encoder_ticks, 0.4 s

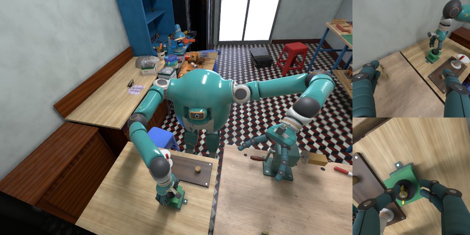R joints 107 31 -67 55 -91 96 -105, 607 -51 101, 1 1 -100, 88 -47 0, 38, tips 0 -30 145, 12 26 146, -12 26 146. L joints 51 111 -15 114 -53 44 -104, 500 279 300, 61 -54 -58, -67 -74 -1, 126, tips 0 75 146, 12 -74 147, -12 -74 147. Torso joints 444. Base. Camera 849 133 830, -68 -26 -68, -25 96 -12
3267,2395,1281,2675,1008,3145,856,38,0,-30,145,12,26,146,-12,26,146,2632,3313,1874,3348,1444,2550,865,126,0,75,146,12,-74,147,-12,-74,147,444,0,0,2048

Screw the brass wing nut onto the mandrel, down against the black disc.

3242,2448,1288,2798,1015,3145,921,0,0,1,134,12,4,139,-12,4,139,2634,3308,1877,3347,1436,2554,871,126,0,76,146,12,-74,147,-12,-74,147,444,0,0,2048
